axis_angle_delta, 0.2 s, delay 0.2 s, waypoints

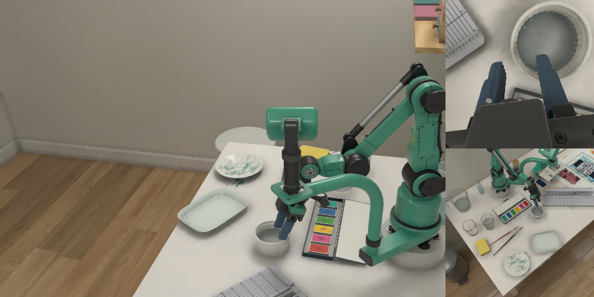R 141 276 83, 17 30 -94, 95 -30 7, 30. Camera -607 746 819, 79 -36 -50, -45 -89 -8

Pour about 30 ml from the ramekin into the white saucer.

position: 0.0 1.3 -4.2
